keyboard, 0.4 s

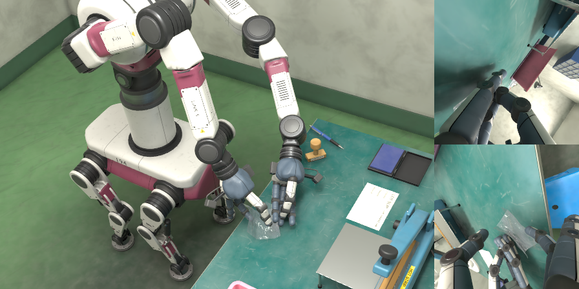R -40 1217 983, 41 85 -32, -55 52 65, 65, tips 0 -42 145, 23 100 132, 0 41 147, -23 102 129. L 33 1224 994, -17 41 -90, 36 -82 -44, 0, tips 0 -23 137, 23 -9 155, 0 -31 156, -23 -9 155. Camera 1268, -8 69 72, 99 12 0

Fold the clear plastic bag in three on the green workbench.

R> d4 r1 w2 q2 L> thumb 0 -2 0 middle 0 2 0
